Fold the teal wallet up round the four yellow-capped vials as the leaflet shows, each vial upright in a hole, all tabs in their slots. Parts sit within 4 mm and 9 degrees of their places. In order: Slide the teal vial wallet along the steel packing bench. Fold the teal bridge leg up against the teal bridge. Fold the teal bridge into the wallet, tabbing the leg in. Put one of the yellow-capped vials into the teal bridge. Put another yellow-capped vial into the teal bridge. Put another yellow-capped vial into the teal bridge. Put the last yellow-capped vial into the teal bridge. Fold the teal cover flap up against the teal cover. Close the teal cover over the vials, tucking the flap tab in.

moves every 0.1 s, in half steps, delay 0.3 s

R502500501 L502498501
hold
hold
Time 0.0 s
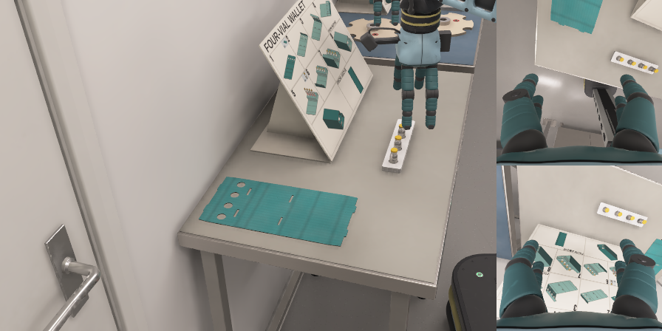C535 R567627574500600500491500400112t519434631i519566631m481566631r481434631e615584633 L562630475501600500509500600112t519566631i519434631m481434631r481566631e621588428

R504498502
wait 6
B501502500
B502508500
B504516500
B506524499
B509532499
L501502494 B511539499
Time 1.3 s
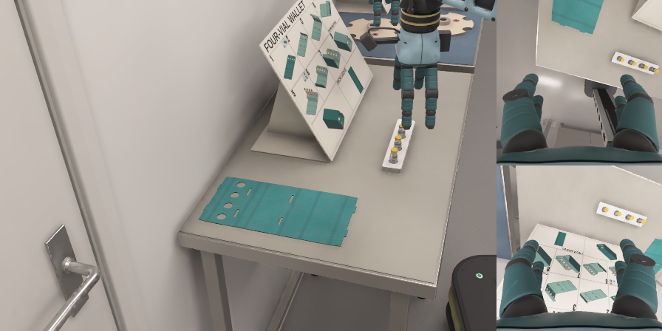C535 R567627573500600500491500400112t519434631i519566631m481566631r481434631e614584632 L562630474500600500509500600112t519566631i519434631m481434631r481566631e621588427

B513545500
B514551499
B516556499
B517561499
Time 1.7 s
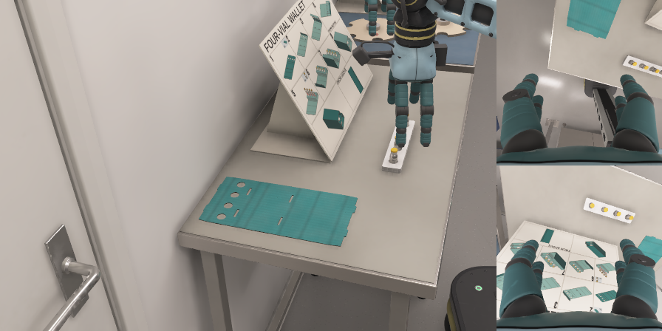C535 R562627559500600500491500400112t519434631i519566631m481566631r481434631e610584620 L556630460500600500509500600112t519566631i519434631m481434631r481566631e616588415

B517564499
B518566499
B518567499
B519567499
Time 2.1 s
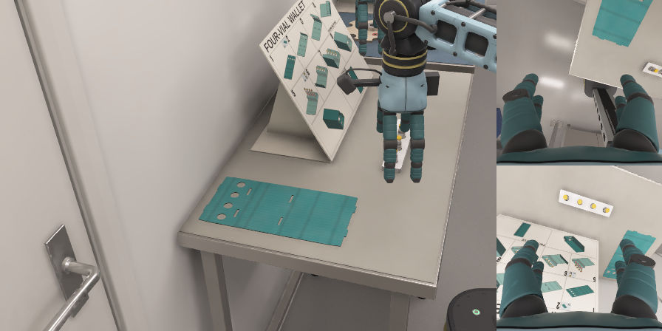C535 R553627536500600500491500400112t519434631i519566631m481566631r481434631e602584598 L547630437500600500509500600112t519566631i519434631m481434631r481566631e607588392

B518566499
B518565499
B517562499
B516558499
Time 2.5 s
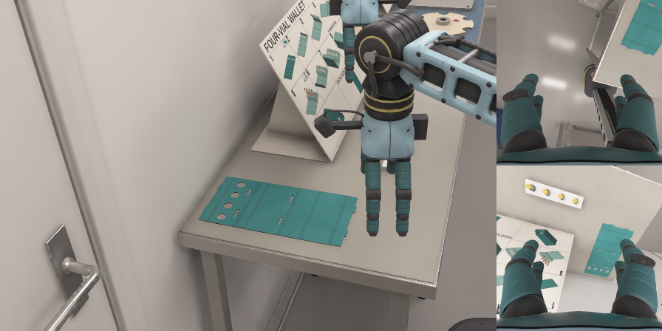C535 R543627509500600500490500400112t519434631i519566631m481566631r481434631e592584571 L537630410500600500510500600112t519566631i519434631m481434631r481566631e597588366

B515553499
B513548499
B511542499
B510535499
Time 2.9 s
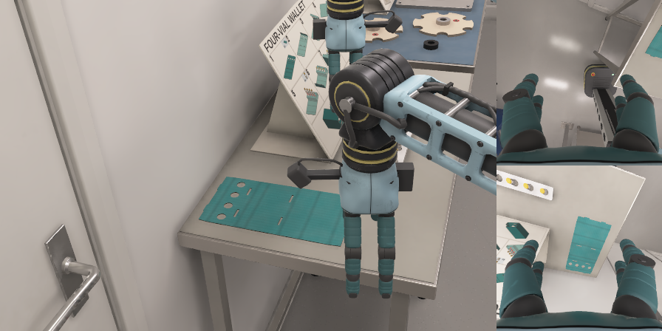C535 R533627485500600500490500400112t519434631i519566631m481566631r481434631e583584546 L527631385501600500510500600112t519566631i519434631m481434631r481566631e587588341

B508527500
B505519500
B503511500
hold
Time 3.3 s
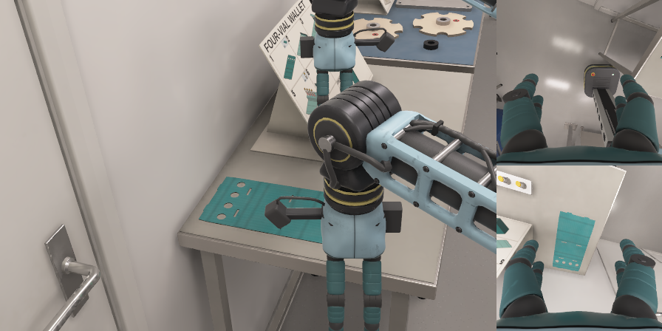C535 R527627469500600500490500401112t519434631i519566631m481566631r481434631e577584529 L521631370500600500510500599112t519566631i519434631m481434631r481566631e580588323

hold
hold
hold
hold
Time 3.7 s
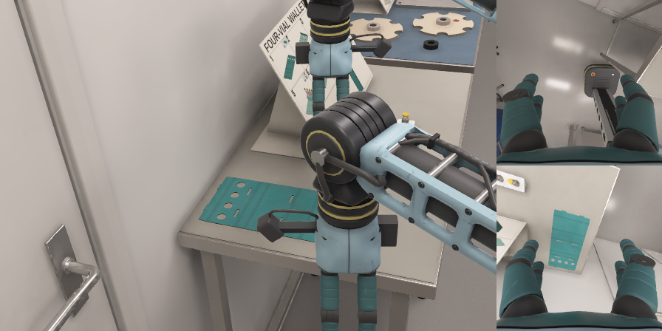C535 R526627465500600500490500401112t519434631i519566631m481566631r481434631e574584524 L519630366500600500510500599112t519566631i519434631m481434631r481566631e577588318

hold
hold
hold
R496512507500490500500t500503500i500497500m500497500r500503500 L502504519510502498500
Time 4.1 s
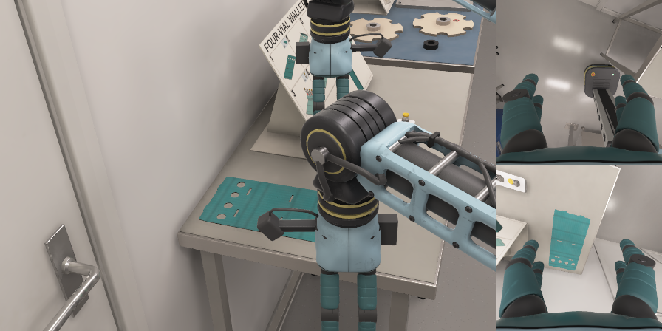C535 R526627465500600500490500401112t519434631i519566631m481566631r481434631e574584524 L519631366501600500510500599112t519566631i519434631m481434631r481566631e578588318

R489528513500478500500t500505500i500495500m500495500r500505500 L503510535520502496500
R480546519500466500500t500505500 L502518555530504493500
R475556523500458500500t500504500i500496500m500496500r500504500 L502524568538506492500
R474560525500452500500t500503501i500495501m500495501r500505501 L502528577543506490500
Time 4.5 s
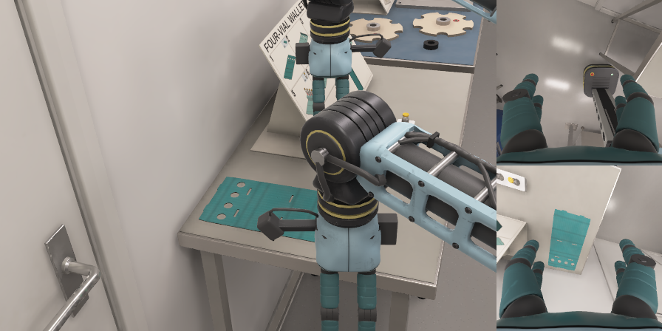C535 R526628466500600500493500400112t519436631i519564631m481564631r481436631e574584524 L519631368501600503511497599112t519566631i519434631m481434631r481566631e578588318

R474562525499450502500t500509502i500486503m500486503r500514503 L503528580547506490500
R474562525499450502500t500503500i500496501m500496501r500504501 L504528578547506490500
R472562526499452502500t500506501i500490502m500490502r500510502e492528503 L502528577547506490500
R472562526500452500500t500496499i500506498m500506498r500494498 L501528579547506490500
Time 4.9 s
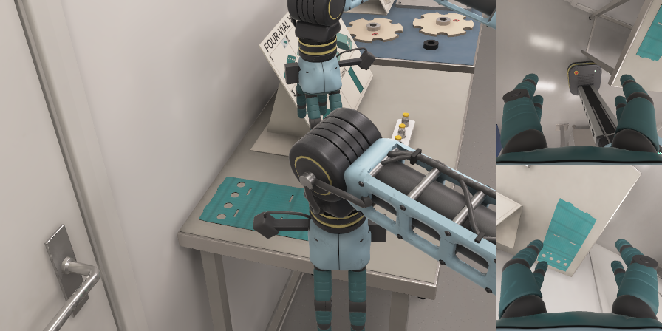C535 R521637469501600500517500401101t519441632i519558632m481558632r481442632e573589525 L519635379507597523513476596112t519566631i519434631m481434631r481566631e576591319

R472562526500452500500 L503530580547506490500e480528508
R473564527499450502500 L503530580547506490500e479528510
R473562527501450503500t500498499 L503530580547506490500
R473562527501450503500 L503530580547506490500
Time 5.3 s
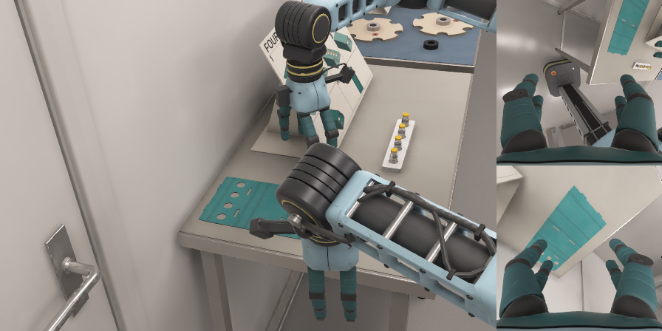C535 R516648474501600500544499410092t519445632i519553633m481553633r481447633e572594526 L520640393514587547514451586112t519566631i519434631m481434631r481566631e573595319

R472562524501452503500 L503530580547506490500
R472562526499452502500 L503532580547506490500
R472562524499452502500 L502532581547506490500e468566524
R474560525500452500500 L502532581547504490500e469580531
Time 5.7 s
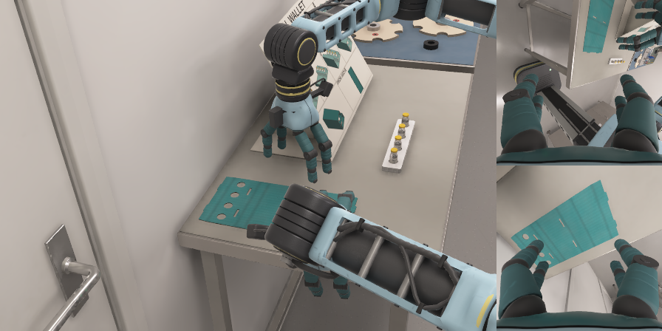C535 R511659478501600500569500427100t519442631i519558631m481558631r481442631e570600526 L520644406521571567513430570112t519566631i519434631m481434631r481566631e569600321

R476556522500456500500 L502532581546504492500e474596534
R480546519501462503500 L502532581547504490500e477602542
R484536514501470503500 L503530580547504490500e479606552
R492522512501482503500 L504530578545504491500e485602557
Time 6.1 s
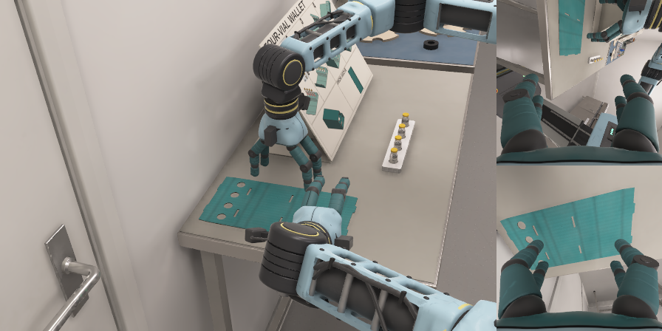C535 R506669482501600500586499449100t519442631i519558631m481558631r481442631e569605525 L520649420528549582511413548112t519566631i519434631m481434631r481566631e564610325

R497512505 L505528572542504492500e490596562
L503524562535504493500e495584560
L503520548528502494500e499572555
L503512530518500495500
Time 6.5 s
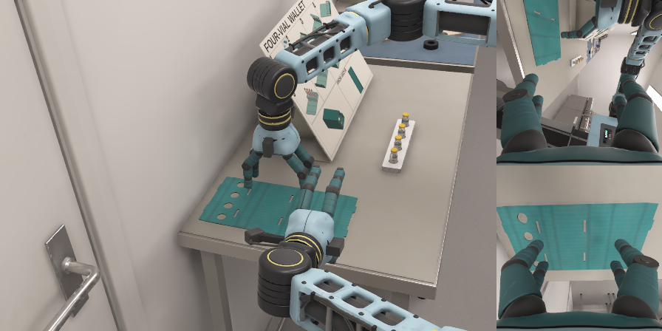C535 R503675484500600500593500464100t519442631i519558631m481558631r481442631e568609524 L520654434533525591506403524112t519566631i519434631m481434631r481566631e560627333

L504506515
hold
L504500502502500501500
hold
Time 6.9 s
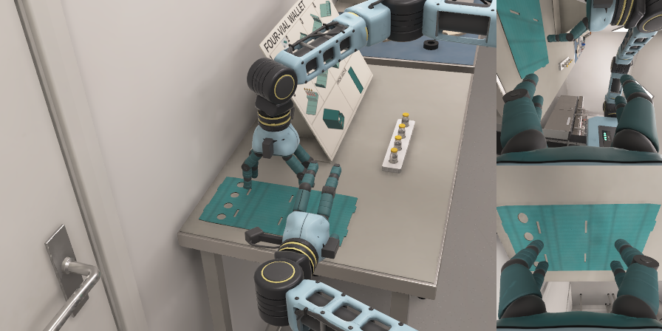C535 R503676485500600500593500464100t519442631i519558631m481558631r481442631e568609524 L520657441535510593503400509112t519566631i519434631m481434631r481566631e560639342

hold
hold
hold
L503498499
R504496500 L504498497
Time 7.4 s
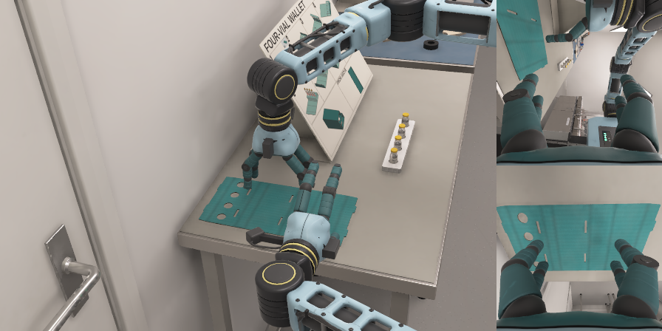C535 R503676485500600500593500464100t519442631i519558631m481558631r481442631e568609524 L521657442535509593503400508112t519566631i519434631m481434631r481566631e560640342

hold
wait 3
R486512506498500499500
R466526510499498497500
R446544516497498496500
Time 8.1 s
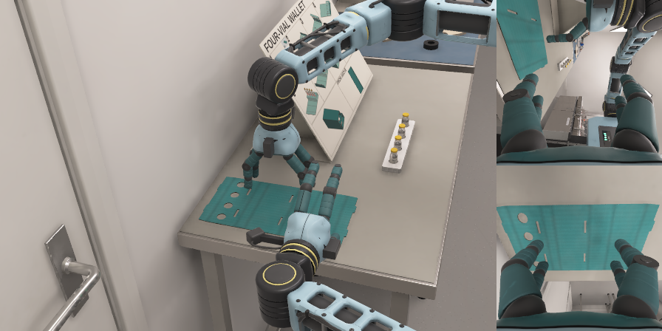C535 R503675485500600500593500464100t519442631i519558631m481558631r481442631e568609524 L521657441535509593503400508112t519566631i519434631m481434631r481566631e560640342

R438552516 L502498501
R454554513498500499500
R474550507500500500500
R494534504
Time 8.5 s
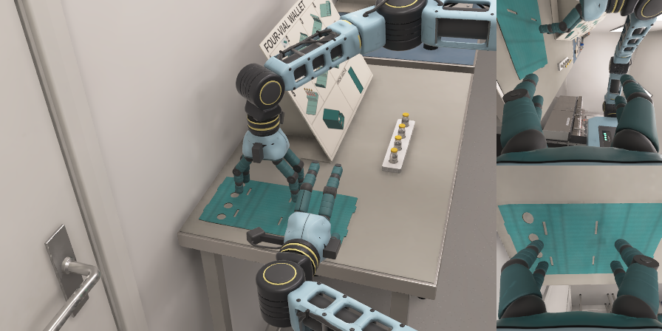C535 R497680486502600499594498465100t519442631i519558631m481558631r481442631e566611520 L521657442535509593503400508112t519566631i519434631m481434631r481566631e560640342

R502520501
R510508498500500500500
R519504494499500497500
R535504488e505490521
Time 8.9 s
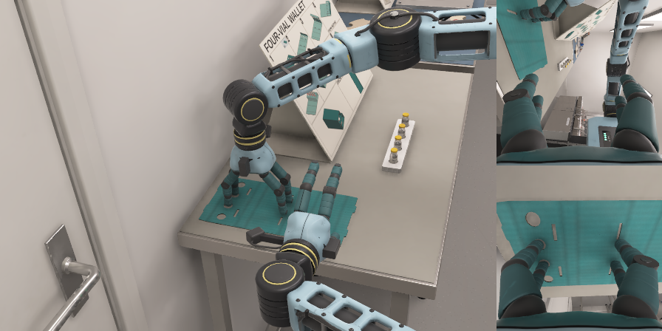C535 R492688488503600498594496465100t519442631i519558631m481558631r481442631e562617511 L521657442535509593503400508112t519566631i519434631m481434631r481566631e560640342

R551502483e515488538
R572502475t500503501r500503501e523488554
R587502469r500504501e526488555
R597502465t500504501r500505501
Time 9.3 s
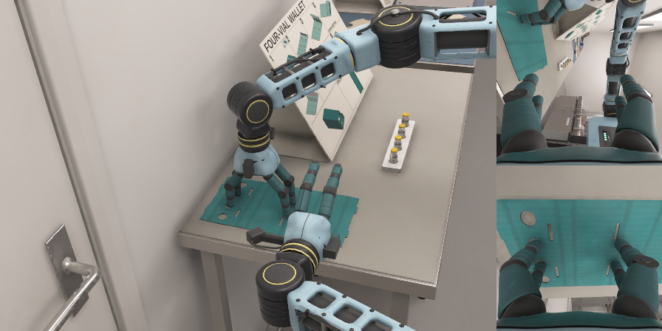C535 R495688486503600499594497465103t519439630i519558631m481558631r481439630e563617513 L521657442535509593503400508112t519566631i519434631m481434631r481566631e560640342

R600502465
R600502465t500504501r500505501 L503500499
R595500466
R579500472
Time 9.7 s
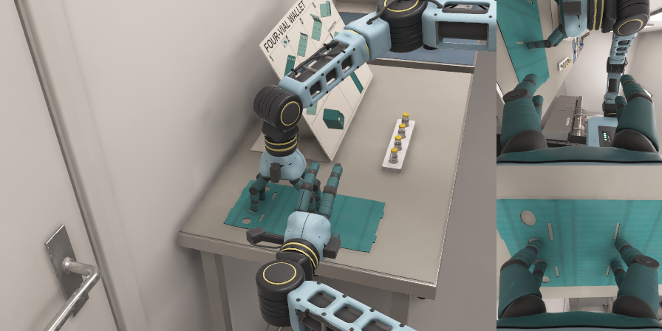C535 R508688481502600499594497465102t519440631i519558631m481559631r481440631e567614523 L521656442535509593503400508112t519566631i519434631m481434631r481566631e560640342

R560502478r500504501
R537502487t500503501
hold
hold
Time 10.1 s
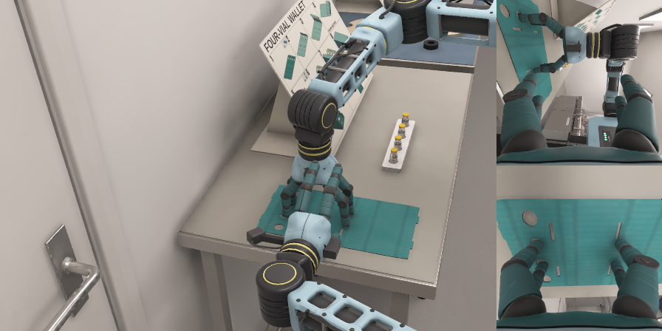C535 R522688476502600499594497465101t519442631i519559631m481559631r481442631e572613530 L521657442535509593503400508112t519566631i519434631m481434631r481566631e560640342

hold
Rr500502501
hold
R504496500
R504486500
R499466502t500512500i500489500m500489500r500512500e496484498
R487444503499500497500e497476496
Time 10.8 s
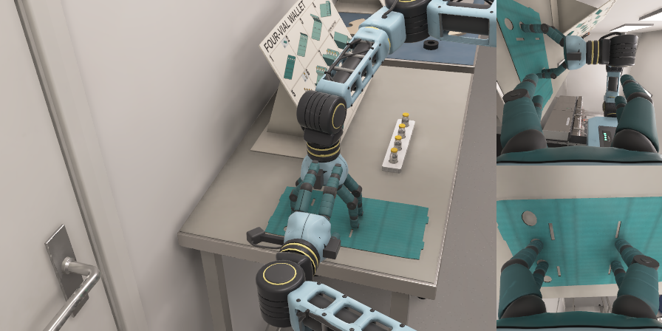C535 R525688475503600498594497465101t519441631i519559631m481559631r481442631e573613531 L521657442535509593503400508112t519566631i519434631m481434631r481566631e560640342

R463446506498500495500t500510499i500489500m500489500r500510499e486480482 L504504506
R429472514498500490500t500510490i500489493m500489493r500510491e470498456 L508514520e500518518
R405502516496498489500t500513485i500489488m500489488r500512486e458514435 L511530537e504534533
R402518518495498488500t500515483i500483482m500483482r500516482 L514544554500498500500e507550548
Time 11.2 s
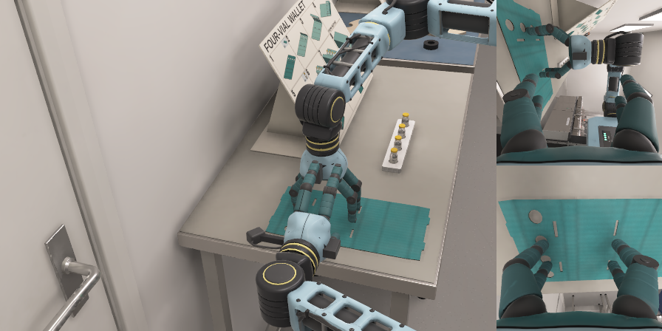C535 R524684475504600498594496465084t519451632i519552631m481552631r481450632e573611531 L521657442535509593503400508112t519566631i519434631m481434631r481566631e560640342

R419522516495498491500t500512487i500486485m500486485r500513486 L516550562e511552554
R444524510t500509492i500489489m500489489r500510490 L519548561e509546554
R470522507t500503497i500493493m500493493r500504496 L515540550
R487514503t500502498i500498497m500498497r500503497 L513528537498498499500
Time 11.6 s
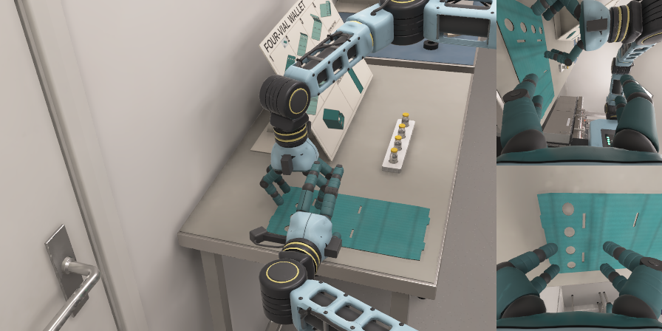C535 R511681478511599496593489466054t519467617i519537621m481537621r481465620e567611523 L522661447535509593503400508112t519566631i519434631m481434631r481566631e561645346

Rt500499500i500501500m500501500r500501500 L508518524
R500502500500500500500t500505497i500493497m500493497r500508496
Rt500501500i500498499m500498499r500501499 L503504504500498500500
Rt500504498i500494497m500494497r500505497
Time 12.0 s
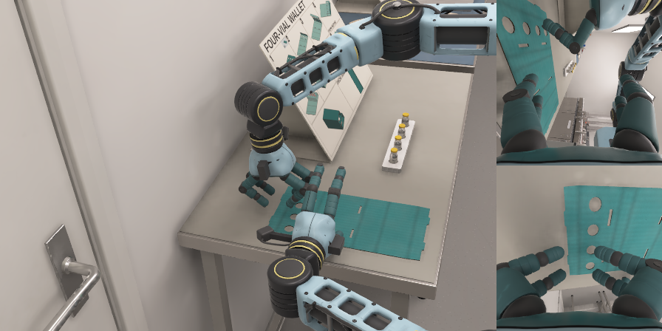C535 R503685479513599495593486466034t519475610i519525610m481525610r481474611e564615515 L524668456535509593503400508112t519566631i519434631m481434631r481566631e562651354

Rt500498501i500502501m500502501r500498501
Ri500502501m500502501
Rt500498501
R504506500 L505506498
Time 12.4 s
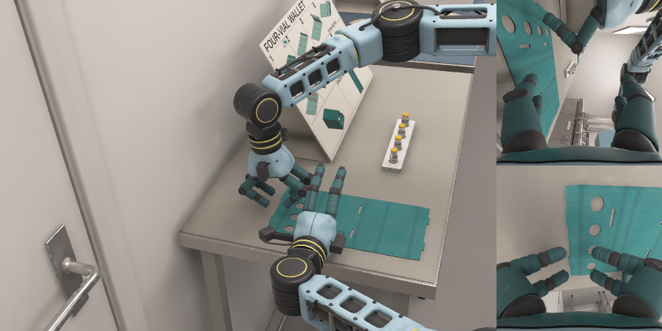C535 R503685479514599495593485466028t519477609i519522608m481522608r481478608e564615515 L525670457534509594502400508112t519566631i519434631m481434631r481566631e562651355

R506516501502502501500r500499500 L505516498500502500500
R507526499 L505522498
R507530499 L503520499
R507530499 L503520499
R507526499 L503520499
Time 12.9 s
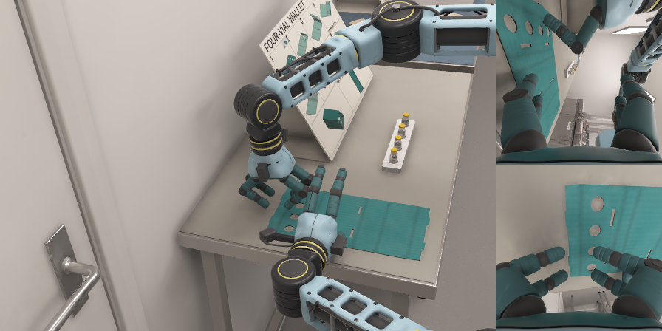C535 R503686479513599495593486466032t519476609i519524609m481524609r481476609e564615515 L525671457534509594502400508112t519566631i519434631m481434631r481566631e562652355

R505518498
R505512498 Li500496498
R507506499 Li500493497m500493497
R510502498 Li500491497m500491497
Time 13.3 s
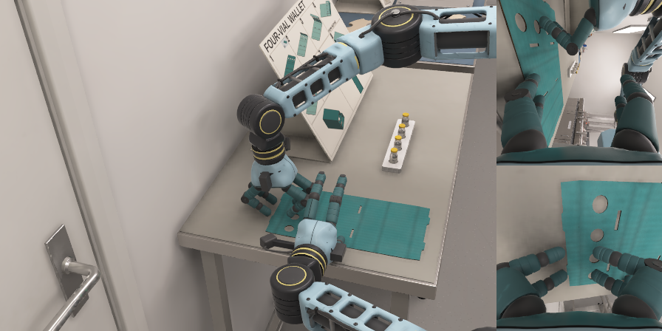C535 R504691479513599496593486466032t519476609i519524609m481524609r481476609e564618515 L525674457535509593503400508112t519566631i519438632m481437632r481566631e563653356

R510500498 Li500489496m500489496
R510500498 Li500488496m500488496
R507496499498500499500r500501500 Li500487495m500487495
R507492499 Li500486495m500486495
